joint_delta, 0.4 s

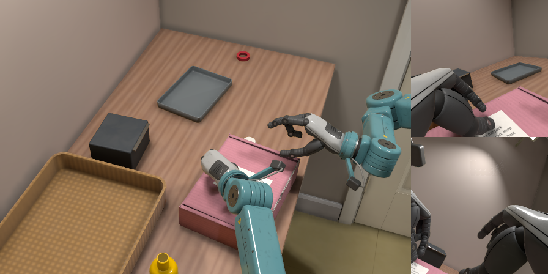R joints 76 28 -75 136 -33 -93 81, 583 -55 146, 85 17 -50, 52 -12 85, 39, tips 15 10 124, 15 84 125, 7 43 74. L joints 99 38 -77 99 59 -38 65, 678 33 89, 9 -61 -79, -95 20 -25, 6, tips 16 -31 125, 16 -60 125, 6 -44 75. Torso joints 84. Base. Camera 392 783 960, 29 -66 -69, -91 -42 1

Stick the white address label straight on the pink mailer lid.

R510499516495520506494499t500500500i500500500m500500500 L486499498491491513495499t499499499i500500500m500500500 B500500500
